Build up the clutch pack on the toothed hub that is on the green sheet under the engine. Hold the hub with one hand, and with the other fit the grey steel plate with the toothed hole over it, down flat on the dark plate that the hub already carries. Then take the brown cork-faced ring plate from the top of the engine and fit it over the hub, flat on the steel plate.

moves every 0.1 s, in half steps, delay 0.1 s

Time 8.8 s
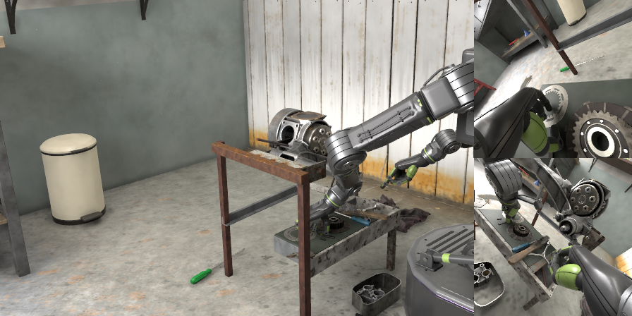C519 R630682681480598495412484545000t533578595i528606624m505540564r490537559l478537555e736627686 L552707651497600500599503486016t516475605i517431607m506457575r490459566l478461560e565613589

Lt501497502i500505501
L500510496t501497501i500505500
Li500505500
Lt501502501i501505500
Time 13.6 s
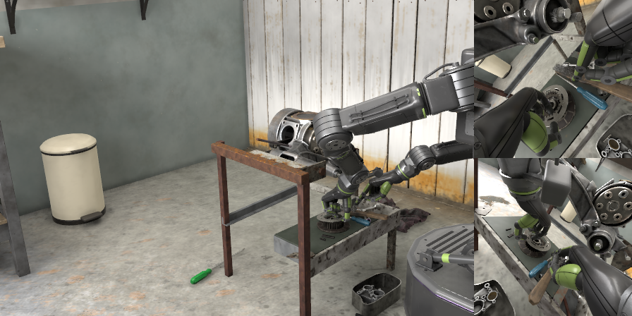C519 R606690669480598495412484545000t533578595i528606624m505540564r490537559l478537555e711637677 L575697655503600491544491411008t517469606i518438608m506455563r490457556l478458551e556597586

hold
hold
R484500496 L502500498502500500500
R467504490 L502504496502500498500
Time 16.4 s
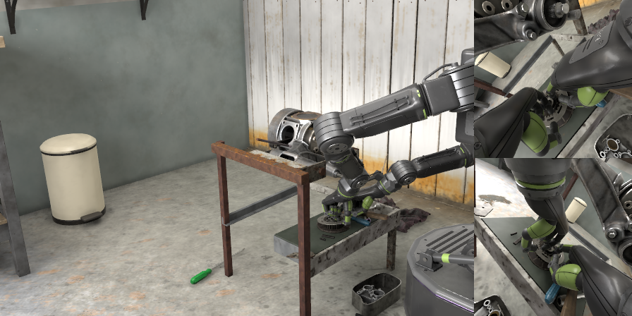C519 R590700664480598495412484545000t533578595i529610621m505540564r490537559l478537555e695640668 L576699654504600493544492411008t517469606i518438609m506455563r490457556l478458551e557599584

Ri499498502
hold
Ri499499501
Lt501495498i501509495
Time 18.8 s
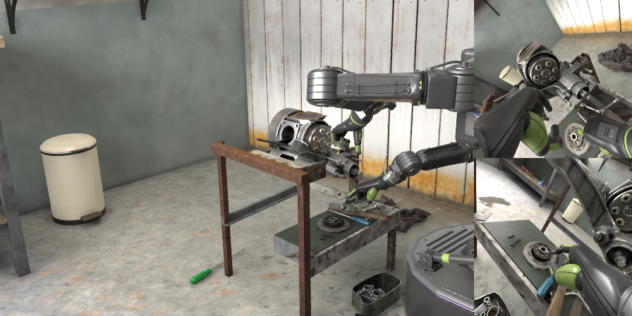C519 R595693666480598496412484545000t533578595i528607621m505540564r490537559l478537555e699639672 L584642670500600500550501413016t517475607i517431608m506456574r490460566l478461559e552571589

R555488515i500502500 L498396546500474500500e521442543
R537492509 L495404556500470500500e528450552
R520494504 L487420569502466500500e535460561
Ri500501500 L480436578502464502500e543474572
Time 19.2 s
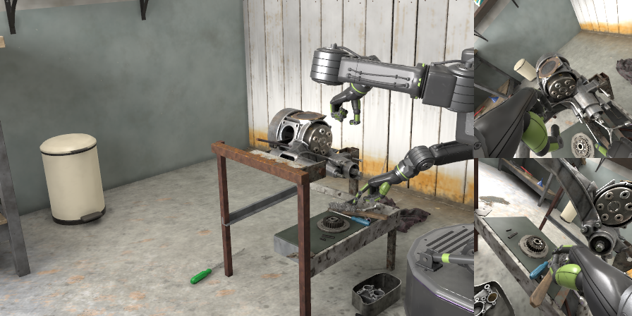C519 R605691668479598495412484545000t533578595i529609622m505540564r490537559l478537555e710638676 L583621681499600500567501426016t517475607i517431608m506456574r490460566l478461559e556559598

L473458585500462502500e549486575
L469476591502462500500e557498580
L466492593502462500500e564512583
L464500592502462502500e576522586
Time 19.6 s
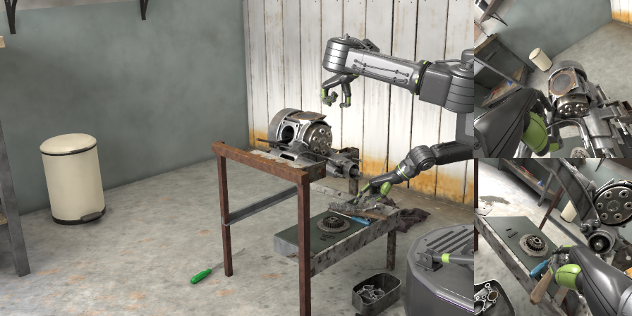C519 R606691669480598495412484545000t533578595i529610622m505540564r490537559l478537555e711638676 L575613702499600500587501450016t517475607i517431608m506456574r490460566l478461559e570557618

L468504583502466502500e581524579
L473504571504472502500e582530571
L480514550502478502500e572538553
L487526527502488502500e542542531
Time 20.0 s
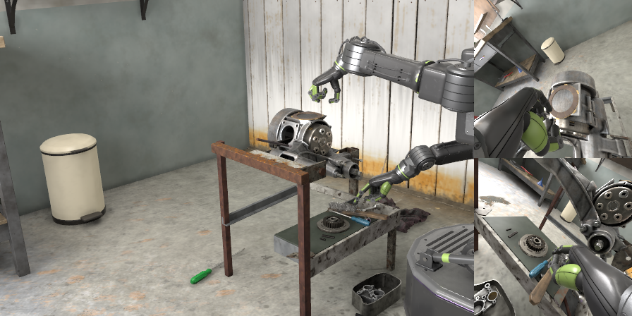C519 R606690669480598495412484545000t533578595i529610622m505540564r490537559l478537555e711638676 L570615718498600500595502470016t517475607i517431608m506456574r490460566l478461559e587563633

L493524509502496502500
L496512501
hold
hold
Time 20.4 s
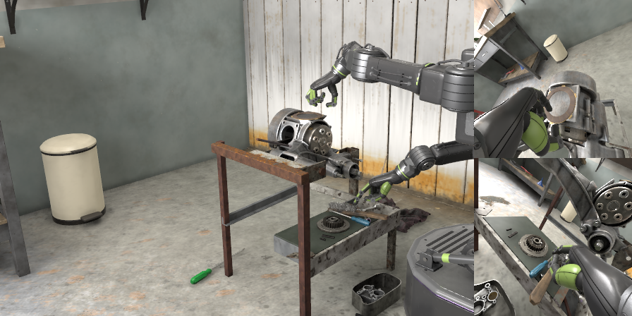C519 R606691668480598495412484545000t533578595i529610622m505540564r490537559l478537555e711638676 L569618719498600500596502472016t517475607i517431608m506456574r490460566l478461559e589566635

hold
L498502498500506500500
L496506498500512500500e481510490
L492514497500520500500
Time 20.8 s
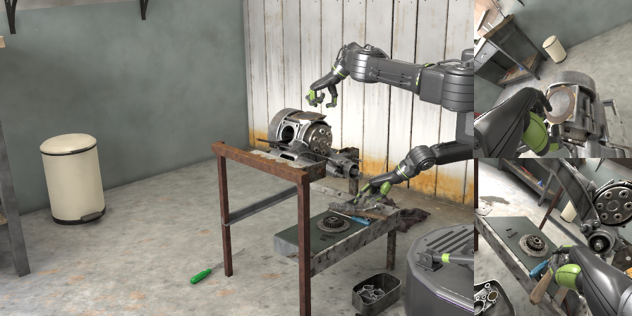C519 R606690669480598495412484545000t533578595i529610622m505540564r490537559l478537555e711638676 L568619719497600501595503469016t517475607i517431608m506456574r490460566l478461559e589567635

L490518497500528500500
L491520495500532500500
L493520495500532500500
L494516497500526500500
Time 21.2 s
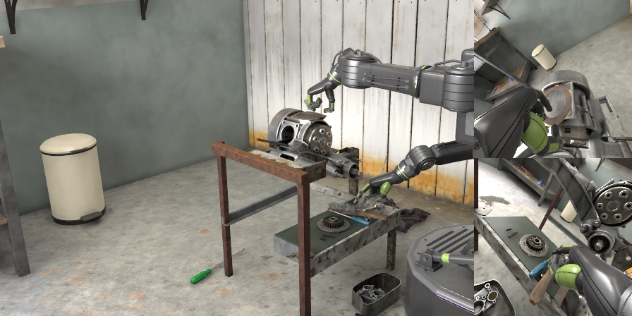C519 R606691669480598495412484545000t533578595i529610622m505540564r490537559l478537555e711638676 L567623719498600501587503450016t517475607i517431608m506456574r490460566l478461559e581569630

L496514498500520500500
L498516498500512500500
L498516498
L498510500
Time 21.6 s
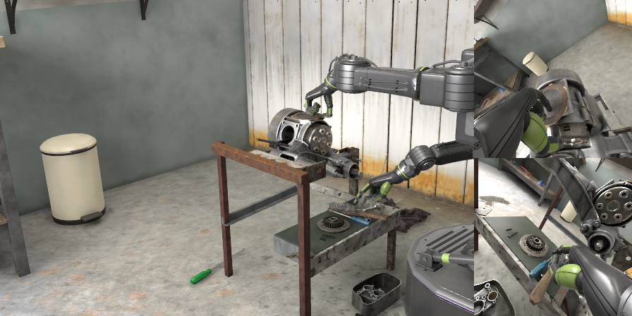C519 R606691669480598495412484545000t533578595i529610622m505540564r490537559l478537555e711638676 L566627718498600501580502440016t517475607i517431608m506456574r490460566l478461559e577572627

hold
L500502498
Lt501495500i501504501
hold
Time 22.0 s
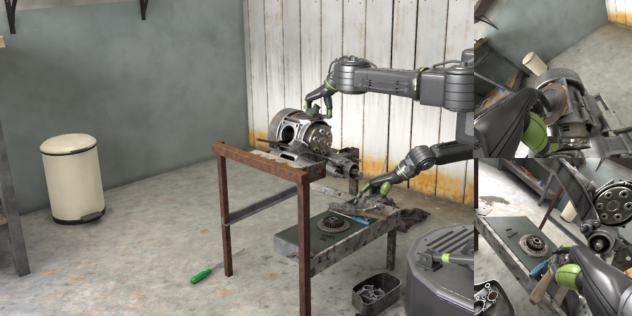C519 R606691669480598495412484545000t533578595i529610622m505540564r490537559l478537555e711638676 L566628718498600501580503440016t517474607i517432607m506456574r490460566l478461559e577573627

L502502498500500500500i500504501
L502502498t500502500i500504501
Li500504501
Li501504501
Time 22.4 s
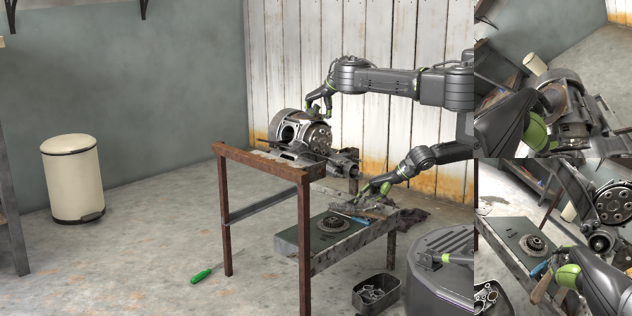C519 R606691669480598495412484545000t533578595i529610622m505540564r490537559l478537555e711638676 L566628718497600502580503440010t517472607i518437607m506456574r490460566l478461559e577573626

Li500504501
Li500504501
Li500504501
Li500504501
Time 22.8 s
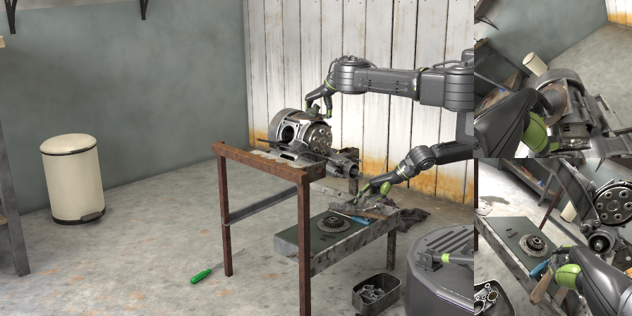C519 R606690669480598495412484545000t533578595i529610622m505540564r490537559l478537555e711638676 L565628719497600502580503440010t517473607i518442607m506456574r490460566l478461559e577573626

Lt500498499i500501500
L502504498t500495498i500502498m500500498r500500498l501499498
L502502498t500494498i500503498m500500497r500500497
L502494498t500497499i500503499m500500497r500500497l501500497
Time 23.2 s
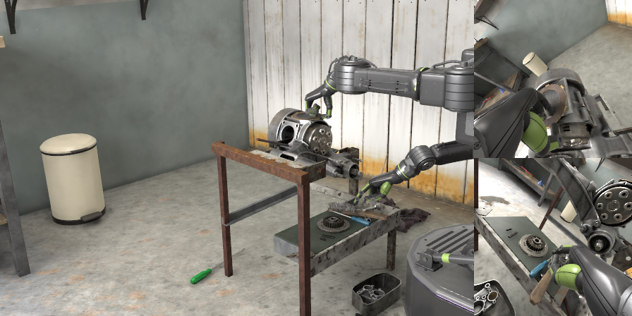C519 R606690668480598495412484545000t533578595i529610622m505540564r490537559l478537555e711638676 L566628718498600502580503440007t517471606i519443607m506456573r490460565l479461558e577573626

L502482498t500497499i500503499m500500497r500500497l500500498
L504466500i501504499m500500497r500500497l500500498
L508456501m500500497r500500497l500500498
L510458501t500497499i501505498m500500497l500499498
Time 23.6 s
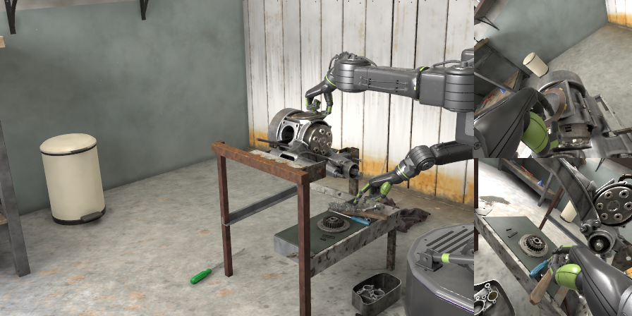C519 R606691669480598495412484545000t533578595i529610622m505540564r490537559l478537555e711638676 L566624719498600501580503440004t518468606i519442608m506456569r490460561l479460555e577571626

L506466501t500497499i501507496m500500497r500499497l500499498
L502478498t500498500i501507497m500500497l500499498
Lm500499498l500499498
Li501507496r500499499
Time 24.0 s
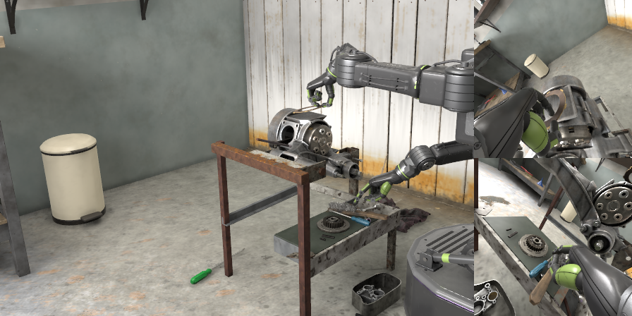C519 R606691669480598495412484545000t533578595i529610622m505540564r490537559l478537555e711638676 L567618719498600501580503440003t518467606i518442609m506456565r490459558l478459553e577568627

Lm500499499
hold
Lr499499499
hold
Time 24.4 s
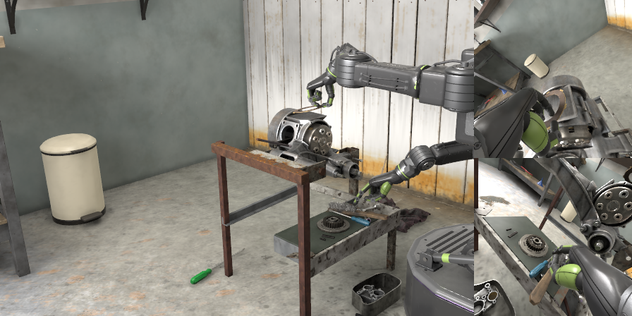C519 R606691669480598495412484545000t533578595i529610622m505540564r490537559l478537555e711638676 L567618719498600501580503440004t518467607i518442609m506455564r490458558l478459552e577568627

Lm500500499
Li502508495r500499499l500500499
hold
hold
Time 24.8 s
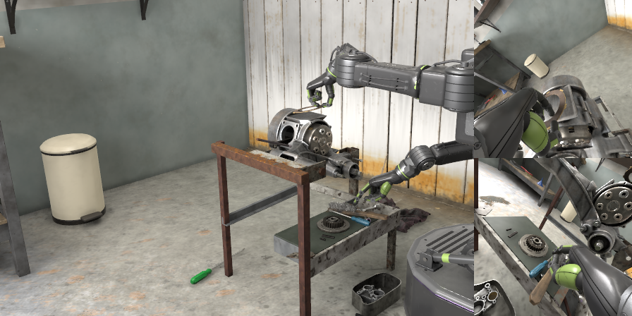C519 R606691669480598495412484545000t533578595i529610622m505540564r490537559l478537555e711638676 L567618719498600501580503440004t518467607i519442609m506455563r490457556l478459551e577568627

hold
hold
hold
L510492485500504500500
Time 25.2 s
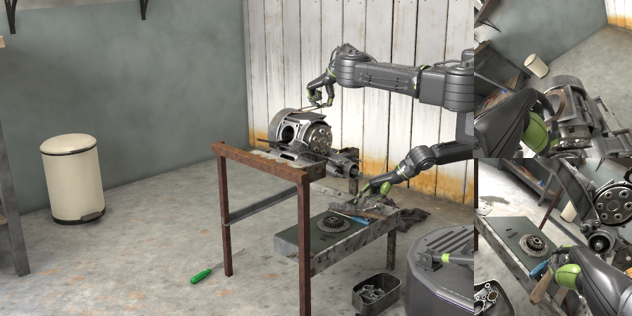C519 R606691669480598495412484545000t533578595i529610622m505540564r490537559l478537555e711638676 L567618719498600501580503440004t518467607i519442609m506455563r490457556l478459551e577568627

L518484468500510500500
L527474447502516500500
L535470432502520502500
L541470416500524502500
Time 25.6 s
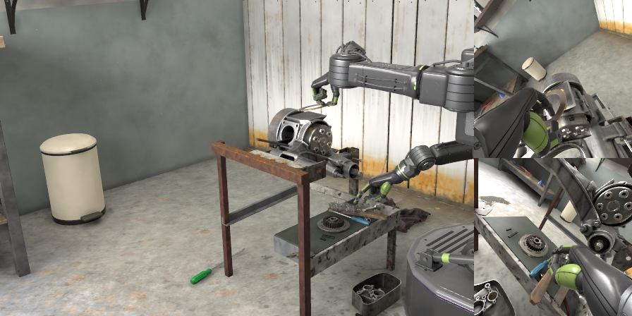C519 R606691669480598495412484545000t533578595i529610622m505540564r490537559l478537555e711638676 L572615711497600502574504433004t518467607i519442609m506455563r490457556l478459551e571567621

L544478407498526500500e448484429
L540494402500526500500e451488423
R500498500 L536512402500526500500
L528534405498524502500
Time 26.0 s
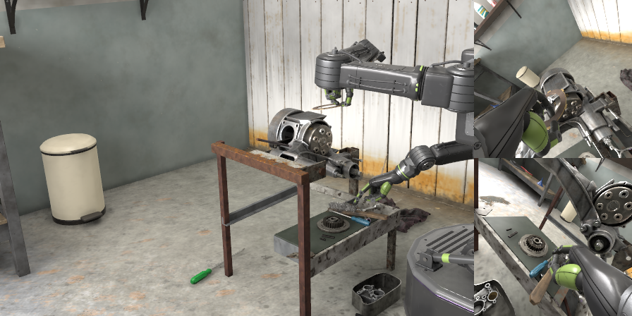C519 R606691669480598495412484545000t533578595i529610622m505540564r490537559l478537555e711638676 L580612691496600504560505420004t518467607i519442609m506455563r490457556l478459551e559564605

L519556412498520502500
L510572423498516500500
L503584430498512500500
L497588439500510500500e485544442
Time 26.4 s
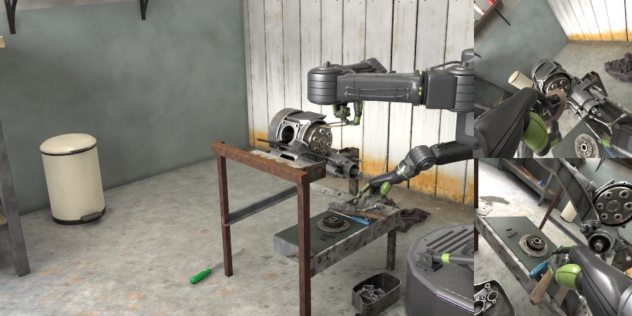C519 R606691668480598495412484545000t533578595i529610622m505540564r490537559l478537555e711638676 L584625673496600504549505413004t518467607i519442609m506455563r490457556l478459551e552570589

L495592443500510500500e489544442
L495592443500510500500e493544443
L495592443500508500500e496540447
L495592443500508500500
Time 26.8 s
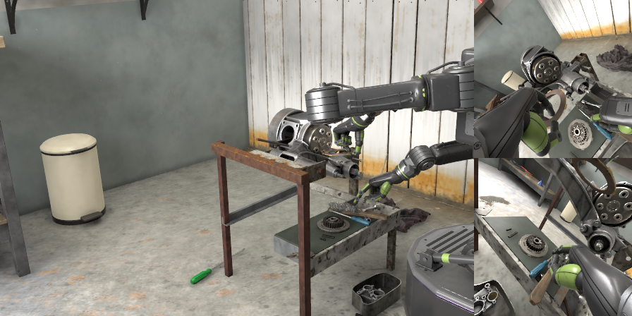C519 R606691668480598495412484545000t533578595i529610622m505540564r490537559l478537555e711638676 L583647658497600504542505409004t518467607i519442609m506455563r490457556l478459551e550582574

L495592443500508502500
L495592443500510502500
L492590449500510500500
L488596464500510500500e509534475
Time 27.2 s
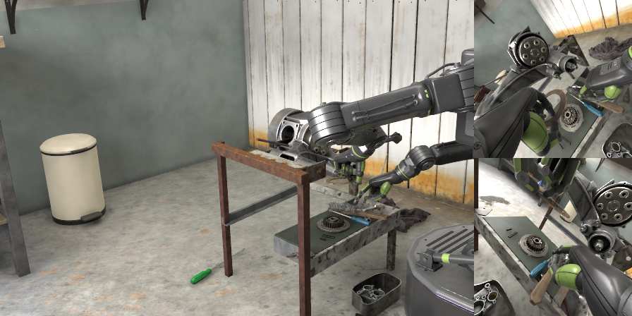C519 R606690668480598495412484545000t533578595i529610622m505540564r490537559l478537555e711638676 L582664648497600504536505407004t518467607i519442609m506455563r490457556l478459551e551589566

L485596488500510502500e510534501
L481586520500508502500
L479572542500506500500
L480556544500506500500
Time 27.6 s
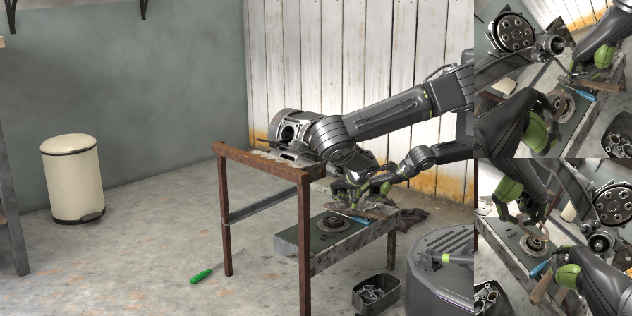C519 R606690669480598495412484545000t533578595i529610622m505540564r490537559l478537555e711638676 L578686649497600504530505405004t518467607i519442609m506455563r490457556l478459551e554598568

L486542533
L489532521
L494524515
L497512508
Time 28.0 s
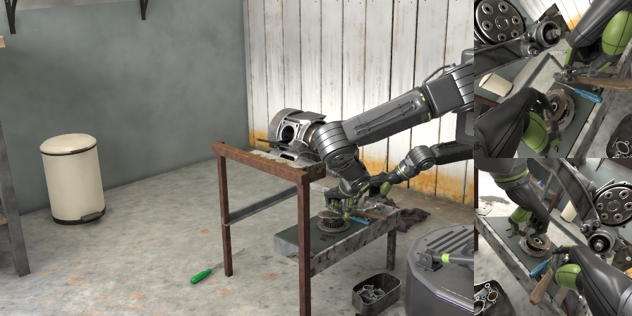C519 R606691668480598495412484545000t533578595i529610622m505540564r490537559l478537555e711638676 L576694654497600504528505404004t518467607i519442609m506455563r490457556l478459551e555602572

L500502502
hold
hold
L500502500502502498500
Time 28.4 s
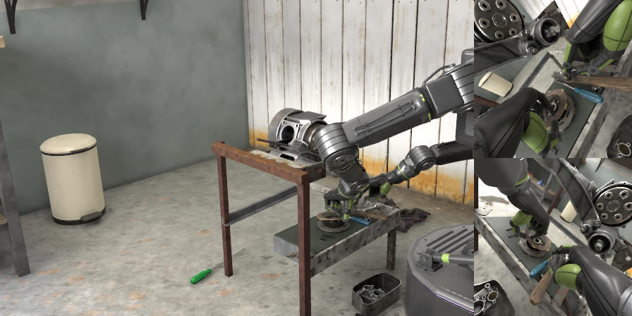C519 R606690668480598495412484545000t533578595i529610622m505540564r490537559l478537555e711638676 L576695654497600505528505404004t518467607i519442609m506455563r490457556l478459551e556603573

L500504500502502496500
R494500499502496500500 L500504500503502494500
R486502500504488499500 L502502500503502494500
R476504499509480495500 L500504500
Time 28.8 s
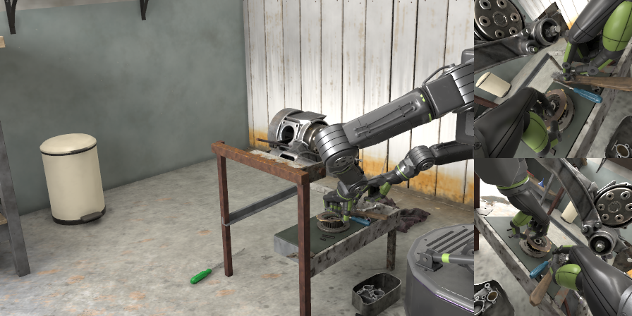C519 R605691668480598496411484542000t533578595i529610622m505540564r490537559l478537555e711638677 L576696654500600507527506404004t518467607i519442609m506455563r490457556l478459551e556604572

R470506496511474493500 L500504500
R468506496511472493500 L502504502
R468506496511472493500 L500504502
R470510500509478493500 L500504500
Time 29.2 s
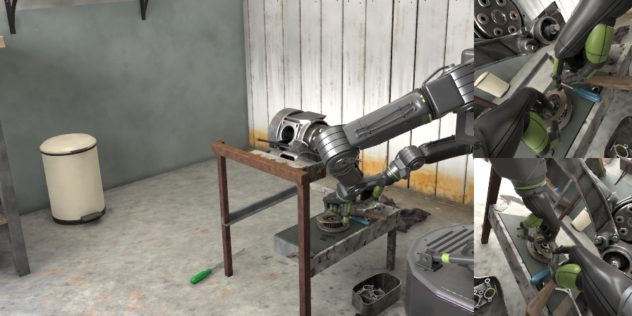C519 R598693668485599500404486524000t533578595i529610622m505540564r490537559l478537555e703634681 L576697655501600507527506404004t518467607i519442609m506455563r490457556l478459551e557605572

R473516503507484495500 L502504500
R483522504502490498500 L502506500
R489526505 L500506500
R496522503e489500495 L500506500e501502504
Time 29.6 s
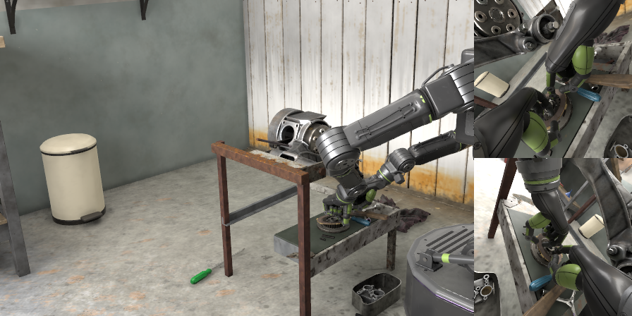C519 R594697669488599503402488513000t533578595i529610622m505540564r490537559l478537555e695631682 L576699655501600507527506404004t518467607i519442609m506455563r490457556l478459551e557606572

R500516502e494502497 L500506500e501500504
R500508502e498502498 Le500500502
Re498502498
hold
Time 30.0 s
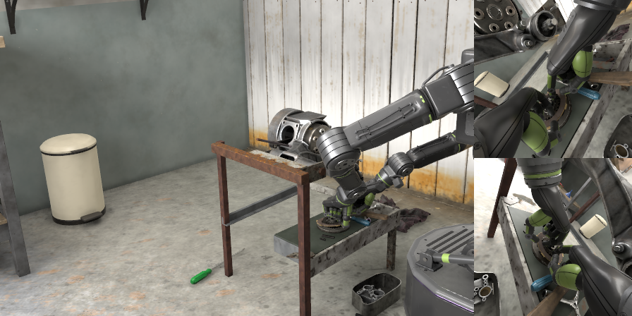C519 R593700669487599502402487512000t533578595i529610621m505540564r490537559l478537555e693631681 L576700655501600507527507404004t518467607i519442609m506455563r490457556l478459551e557606573

hold
L502498498
Ri500499500 Lt499499499i501506496
Lt500499500i500502499
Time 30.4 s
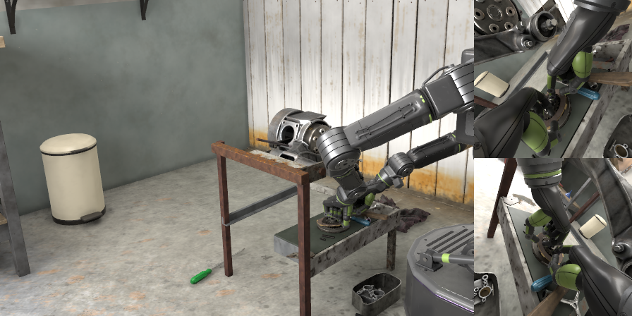C519 R593700669487599502402487512000t533578595i529610621m505540564r490537559l478537555e693631681 L576700654501600507527506404004t518467607i519442609m506455563r490457556l478459551e557606573

Lt500501500i500499500
Lt500503500i500497500
Lt500506500i500494500
Lt499508500i499491499m500501505r500501502l500500503
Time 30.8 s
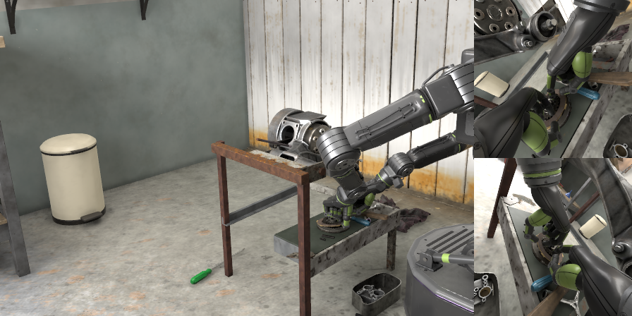C519 R593700669487599502402487512000t533578595i529610621m505540564r490537559l478537555e693631681 L576700654501600507527507404007t518469607i519440609m506455563r490457556l478459551e557606573

Lt499505500m500500506r500502506l500501503
Lt499500500i499497499m500500506r500501505l501502506
L500496498m500500506l501501504
L501482494m500501505r500500502
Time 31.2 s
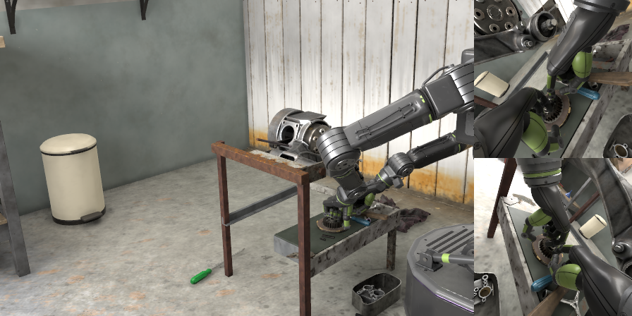C519 R593700669487599502402487512000t533578595i529610621m505540564r490537559l478537555e693631681 L576700654501600507527507404016t517475607i518433608m506455569r490459561l478460556e557606573

L501464490r500500502l500500502
Ri500499501 L504450480498496502500i500500499r500500502
R504500500 L509438473496492501500m500500501r500500502l500500502
R506486501i500498501 L513428461492490499500e481452471
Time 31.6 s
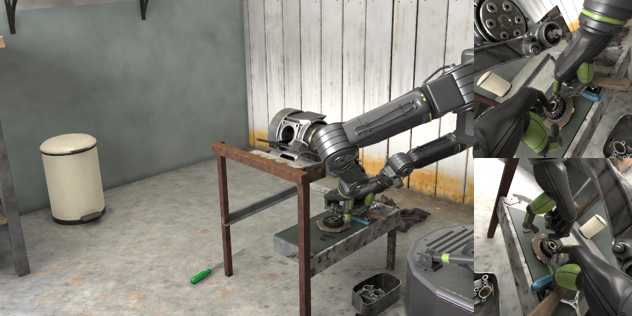C519 R593700669487599502402487512000t533578595i529610621m505540564r490537559l478537555e693631681 L576692651500600506529506404014t517473607i518433608m506456574r490459564l478460558e555602570

R510470499500502498500 L511424457490488501500l501500501e481448471
R521462493498506500500i500499500 L510436465492490501500r500501501e487460476
R538462487496512501500i500501499 L509458475494494499500
R561466479491522505500 L505478489r500501501
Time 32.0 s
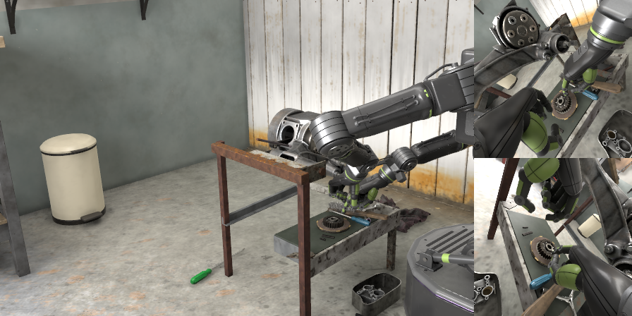C519 R596694668487599502402487516000t533578595i529609622m505540564r490537559l478537555e696631683 L579678643500600501536501407014t517473607i518433607m506456574r490459565l479460559e552593563

R578468471489528509500 L502492498
R584470470487530508500
R578472471489528507500e580518472
R559480477491522505500e559510479
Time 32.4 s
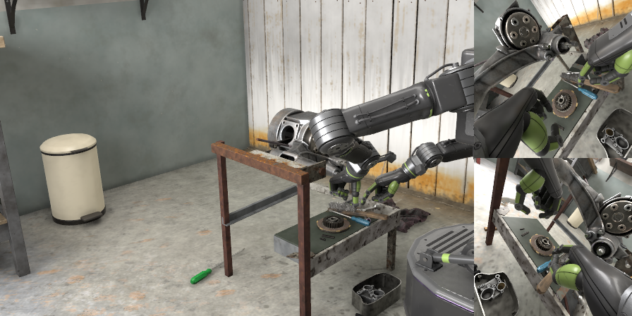C519 R612687662482598497408484536000t533578595i529610621m505540564r490537559l478537555e714636679 L579676642500600500536500407014t517473607i518433607m506456574r490460566l479460560e552592562

R538488485494514503500
R519494494
R506498499500502500500
hold
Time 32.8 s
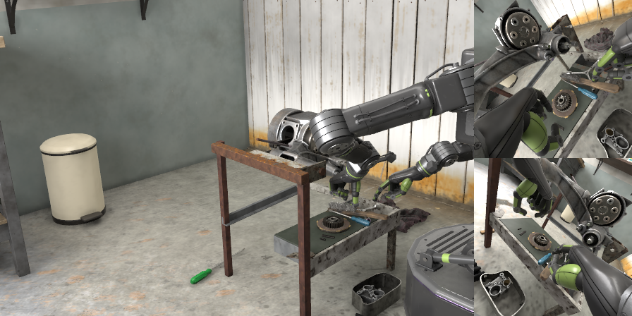C519 R619684659479598495412483545000t533578595i529610621m505540564r490537559l478537555e723638676 L579676642500600500536500407014t517473607i518433607m506456574r490460566l479460560e552592562

hold
hold
hold
hold
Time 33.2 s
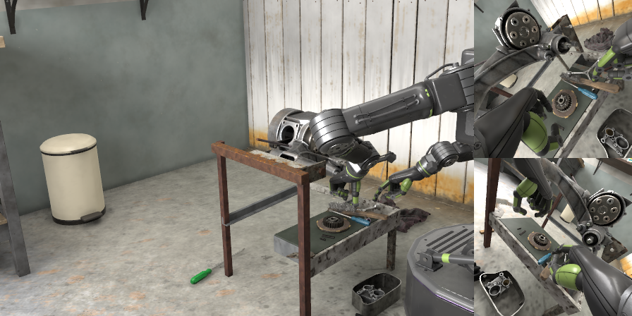C519 R619685659479598496412483545000t533578595i529610621m505540564r490537559l478537555e723638676 L579676642500600500536500407014t517473607i518433607m506456574r490460566l479460560e552592562

R500498500
hold
hold
hold
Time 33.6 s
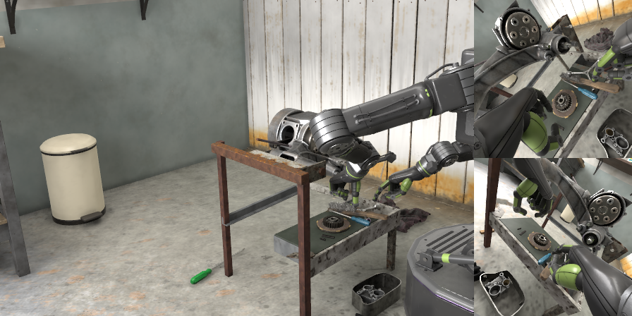C519 R619685659479598496412483545000t533578595i529610621m505540564r490537559l478537555e723638676 L579676642500600500536500407014t517473607i518433607m506456574r490460566l479460560e552592562

hold
hold
hold
hold
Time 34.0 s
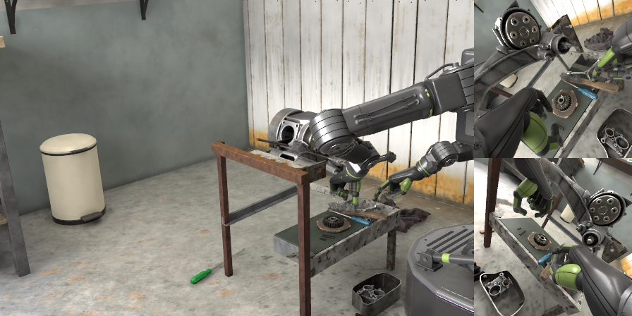C519 R619685659479598496412483545000t533578595i529610621m505540564r490537559l478537555e723638676 L579676642500600500536500407014t517473607i518433607m506456574r490460566l479460560e552592562

hold
hold
hold
hold
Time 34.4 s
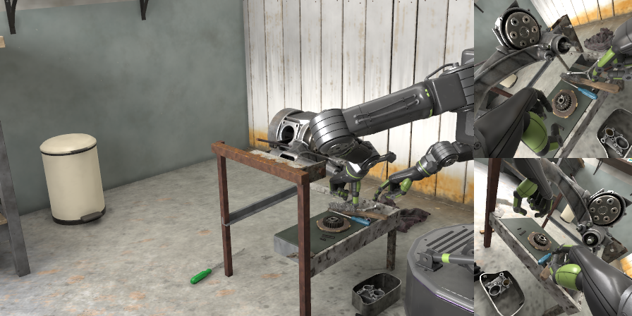C519 R619685659479598496412483545000t533578595i529610621m505540564r490537559l478537555e723638676 L579676642500600500536500407014t517473607i518433607m506456574r490460566l479460560e552592562

done
